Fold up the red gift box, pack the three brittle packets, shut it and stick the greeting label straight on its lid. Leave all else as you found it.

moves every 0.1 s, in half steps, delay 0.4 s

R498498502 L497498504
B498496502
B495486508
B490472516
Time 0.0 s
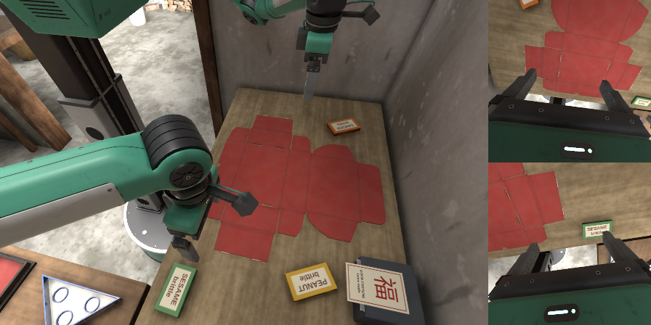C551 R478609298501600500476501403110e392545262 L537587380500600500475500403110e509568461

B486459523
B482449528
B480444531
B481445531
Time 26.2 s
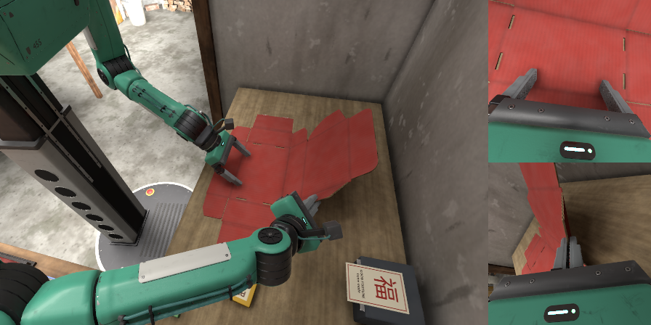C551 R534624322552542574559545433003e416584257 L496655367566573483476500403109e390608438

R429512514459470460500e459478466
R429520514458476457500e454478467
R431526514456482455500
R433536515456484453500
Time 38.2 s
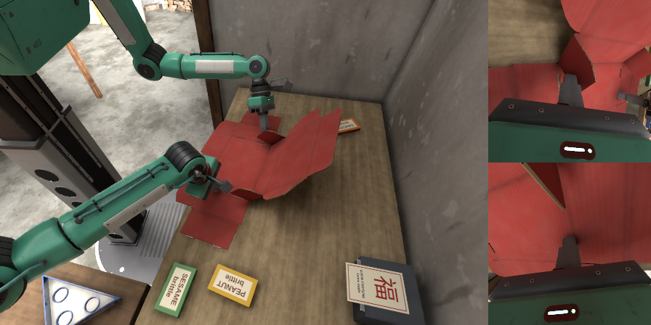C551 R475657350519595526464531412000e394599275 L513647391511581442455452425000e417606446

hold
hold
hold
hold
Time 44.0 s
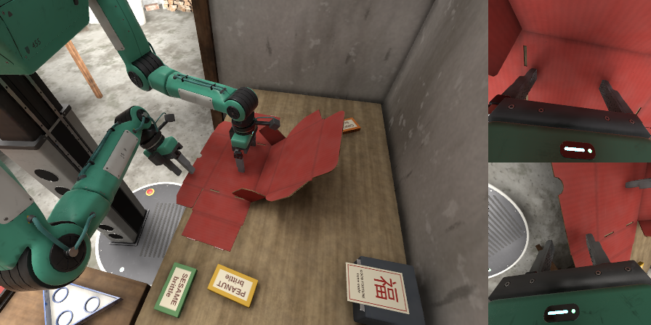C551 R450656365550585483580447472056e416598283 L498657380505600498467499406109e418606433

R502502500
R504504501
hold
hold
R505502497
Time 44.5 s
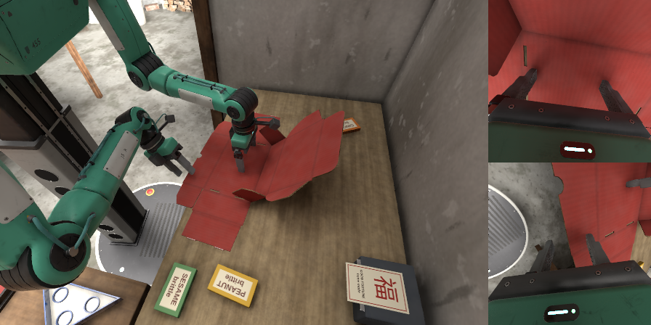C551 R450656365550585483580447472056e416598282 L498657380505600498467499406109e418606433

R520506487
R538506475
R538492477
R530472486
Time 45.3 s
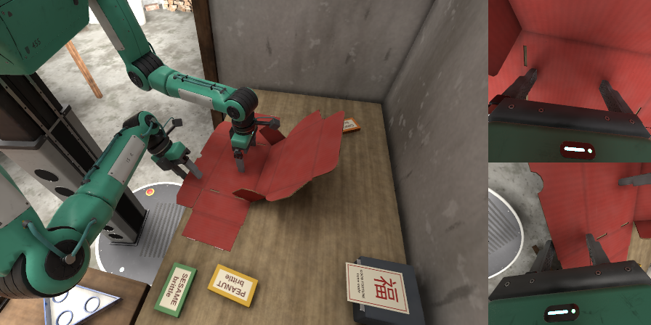C551 R456655360549585483581448472057e419596279 L498657380505600498467499406109e418606433

R592490465521492507500
R586514464525490506500
R565528471517494507500
R541530482507498505500
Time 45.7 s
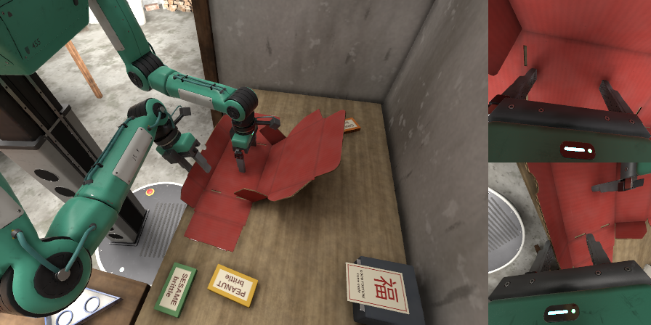C551 R468642356543590492585457471057e426589270 L499657380506600497468499405109e418606433

R521522493502500502500
R508510497
R492494499
R471476502500500500500
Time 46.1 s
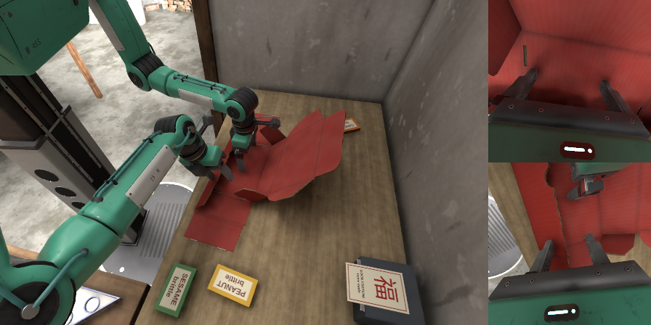C551 R481646351538592506589466469056e428583263 L499657380506600497468499405109e418606433

R443460506503500507500e490494484
R418452506504500515460
R401460498507500519460
R397478483511500522460
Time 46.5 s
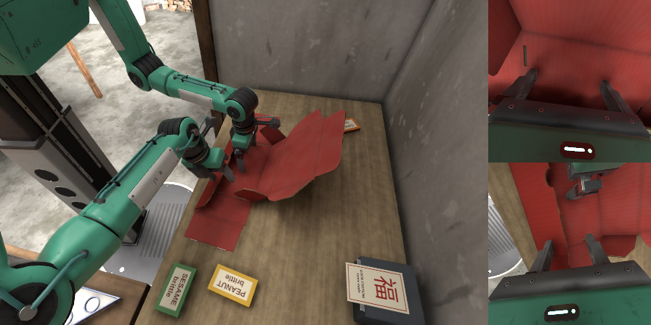C551 R479644351537593506589467469056e427583262 L499657380506600497468499405109e418606433

R403506470513498524470
R419534462513498524500
R455564463511500522500
R491582466507500519500
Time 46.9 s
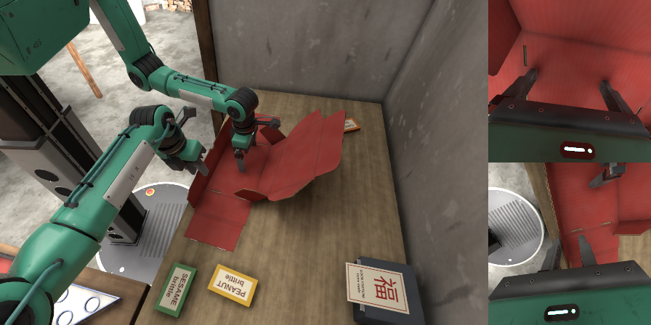C551 R460636350525596512593480468012e421581255 L499657380506600497468499405109e418606433

R534566473502500512500
R563534481
R582506494
R586490508500500500500e554496520
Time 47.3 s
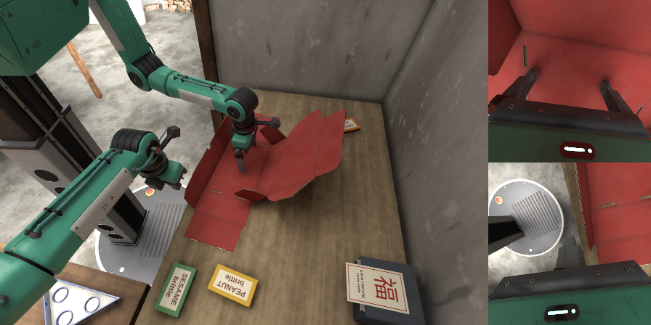C551 R449648342509598520594498467000e412576247 L499657380506600497468499405109e418606433

R578484536
R562488560
R532496573
R507502574
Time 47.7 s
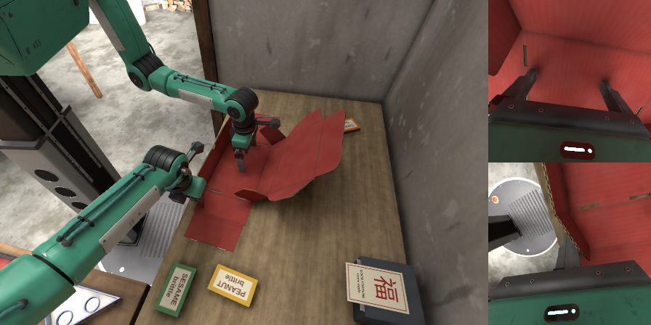C551 R464652340507598520595500467000e420576249 L499657380506600497468499405109e418606433

R487506561
R484508542
R506504511496500501500
R533494483492500503500
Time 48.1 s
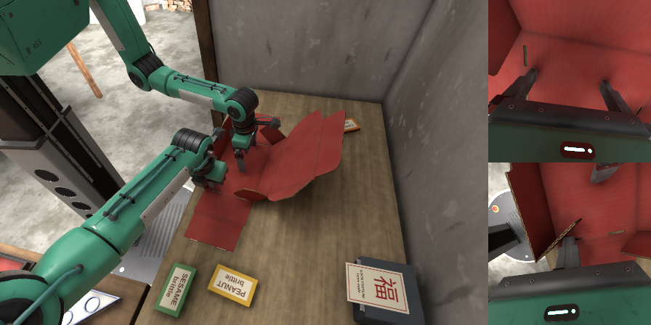C551 R473651354507598520595500467000e429581261 L499657380506600497468499405109e418606433

R545466468489500504500
R539438467485500504540
R527418468483500506540
R518418462483500506540
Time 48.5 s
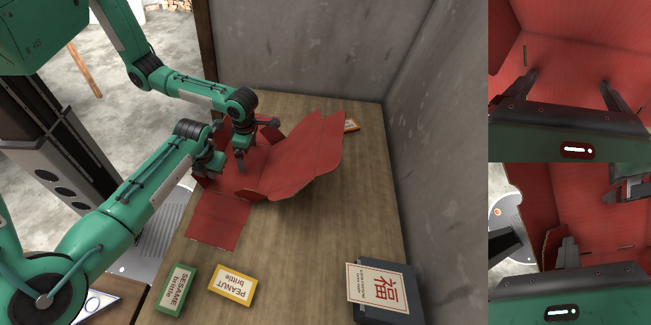C551 R474651357506598517594500467000e432582265 L499657380506600497468499405109e418606433

R515440452485500506540
R514468445489500504540
R509486463493500503540
R502496488498500502524
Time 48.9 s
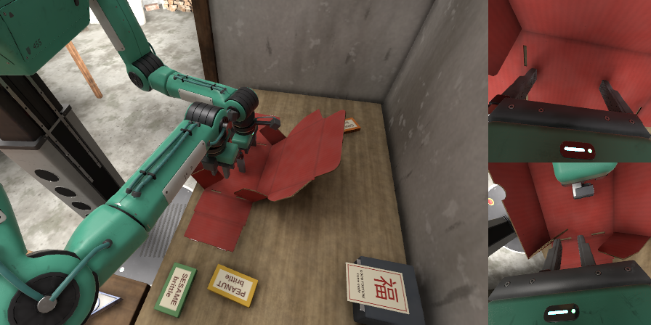C551 R480635349502600506595500467046e440576263 L499657380506600497468499405109e418606433

hold
R500500502
hold
hold
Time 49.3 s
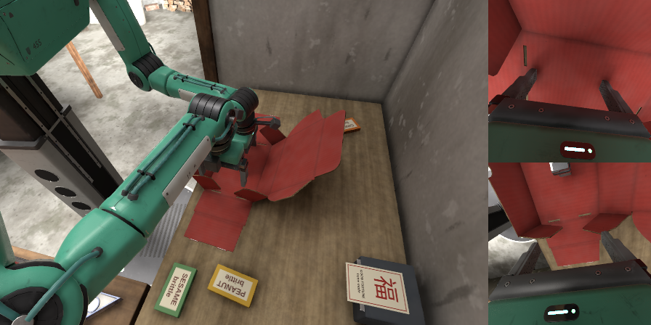C551 R482631342500600501595500467110e440572259 L499657380506600497468499405109e418606433

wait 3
R525514494
R548528489500502500500
R538528491503502508500
R510520499506500515500
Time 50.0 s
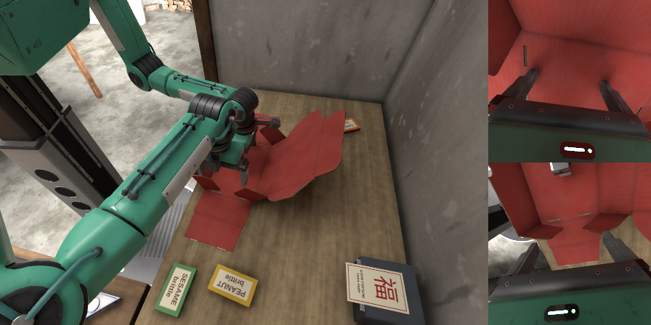C551 R482631342500600500595500467110e440572259 L499657380506600497468499405109e418606433

R489512504504500513500e503498505
R472512510503500510500
R466514511503500508500
R464516513
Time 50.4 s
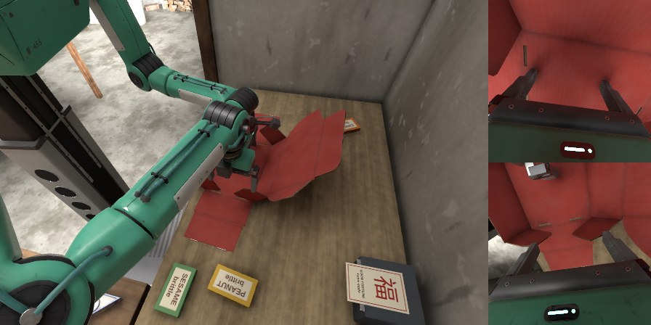C551 R489636340496600502594505467110e442572261 L499657380506600497468499405109e418606433

R466524511500498500500
R472530510497498493494
R493540503495498491500
R510544497497498493460
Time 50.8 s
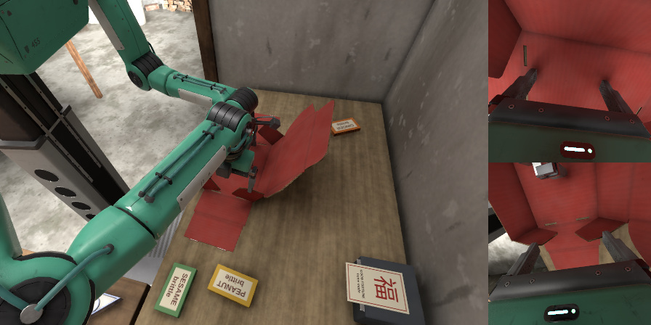C551 R484636342492600504594508467109e441573261 L499657380506600497468499405109e418605433

R508546497497498493460
R500540498496498497478
R496530499498500500500
R496526499
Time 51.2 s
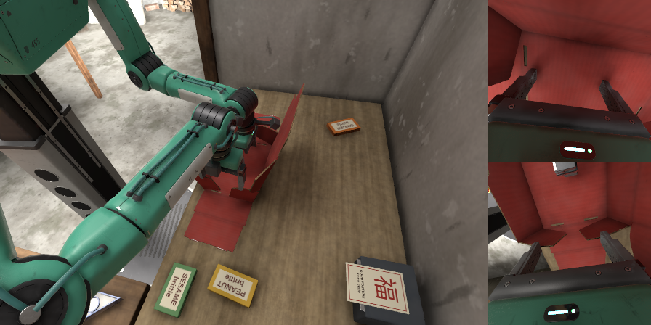C551 R482638343498600502595502468090e440574261 L499657380506600497468499405109e418605433

R496526499500500500500
hold
hold
L491498505496502501460
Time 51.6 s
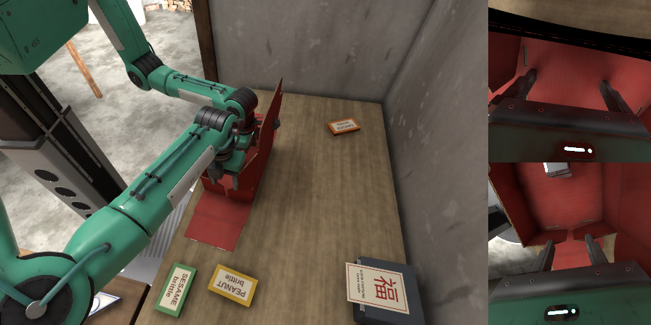C551 R483640343500600500595500468053e440574262 L499657380506600497468499405109e418605433

L487464508492502503460
L488422516485500504460
L487400531483500506460
L487412559483500506460
L486434585485500506460
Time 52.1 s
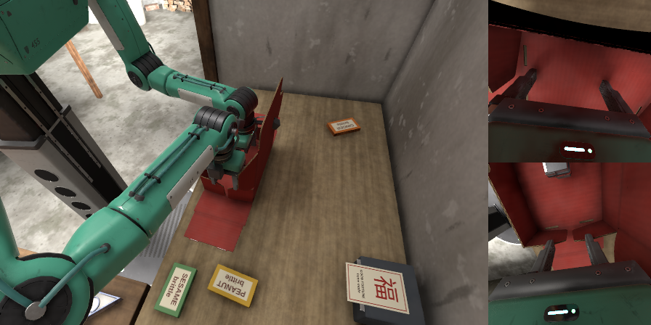C551 R483640343500600500595500468052e440575262 L497656381505600496467497406095e416606434

L479462602489502504473
L472484609493502503500
L464504608495500503500
L457524599497500504500e443500556
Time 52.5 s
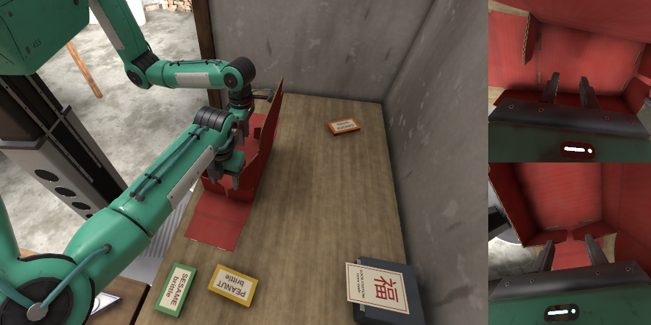C551 R483640343501600500595499468053e440574262 L495638390502599484468485406016e413607441

L451554572501500506500
L452578541503500510500
L487578508503500508500
L527562482503500507500
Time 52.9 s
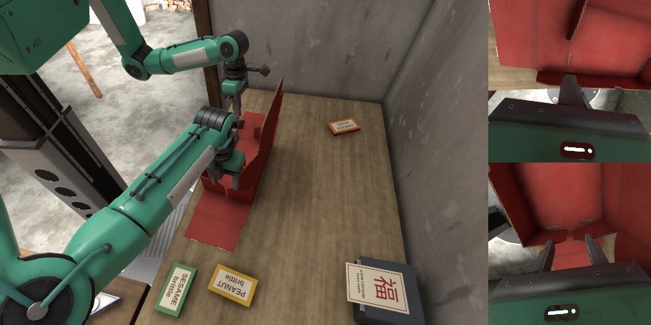C551 R483640343501600500595499468053e440574262 L488635412500598479468480408000e403607455

L555534455
L561510440
L543500427
L514498419
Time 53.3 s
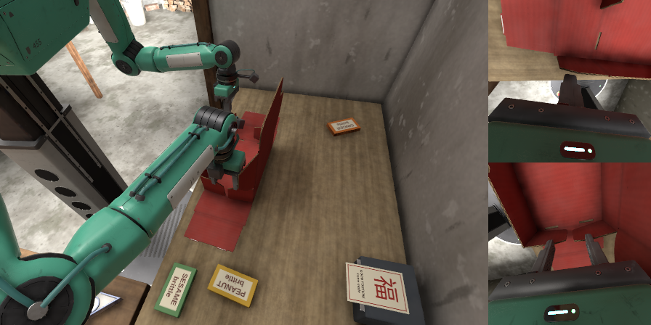C551 R483640343501600500595499468053e440575262 L483650419494598480469479407000e400607456

L483498425
L461498438
L453500459
L463500476
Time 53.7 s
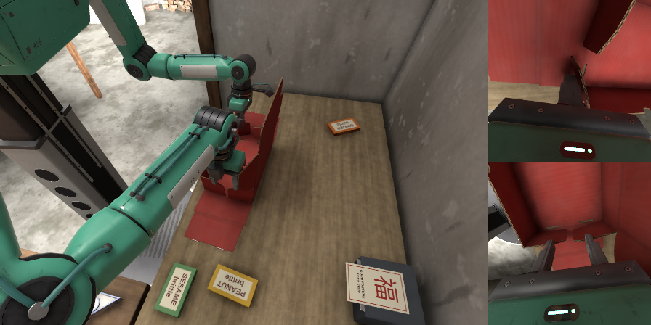C551 R483640343501600500595499468053e440575262 L493653406493598481469479407000e410607447

L504492488501500496500
L543478494501500490500
L555444500502500486500
L547416511503498482540
